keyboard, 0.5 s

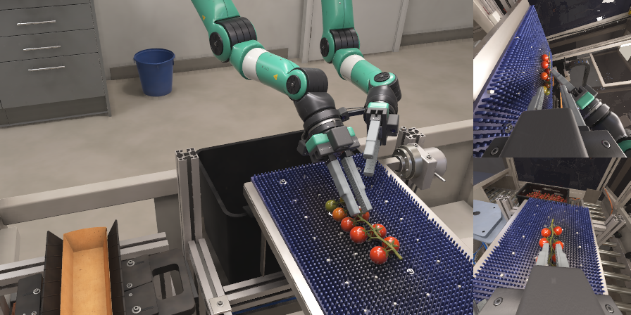R 210 517 632, 32 57 -76, -92 0 -39, 13. L 253 507 752, -33 17 -93, -19 -98 -11, 33. Base. Camera 566, 0 55 83, 100 -1 0

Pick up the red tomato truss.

R> f5
